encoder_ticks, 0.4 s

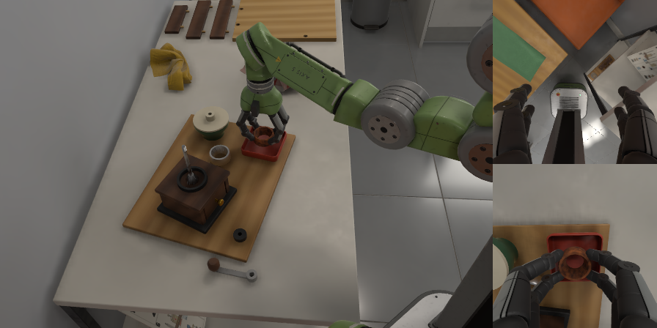R joints 75 -10 76 36 134 128 -65, 197 -630 58, 0 0 -100, -56 83 0, 32, tips 19 -24 146, 18 24 146, -18 24 146, -18 -24 146. L joints -30 9 75 24 126 140 -113, 512 -57 146, 0 0 -100, 0 -100 0, 126, tips 18 74 147, 18 -74 147, -18 -74 147, -18 74 147. Torso joints 754. Base. Camera 644 -6 832, -35 -56 -76, -80 59 -7
2900,1938,2915,2456,3575,3503,1312,32,19,-24,146,18,24,146,-18,24,146,-18,-24,146,1703,2156,2902,2324,3487,3636,761,126,18,74,147,18,-74,147,-18,-74,147,-18,74,147,754,0,0,2048

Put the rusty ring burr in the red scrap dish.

2900,1938,2882,2468,3596,3469,1334,32,19,-25,146,18,25,146,-18,26,146,-18,-26,146,1703,2155,2903,2324,3487,3636,761,126,18,74,147,18,-74,147,-18,-74,147,-18,74,147,755,0,0,2048
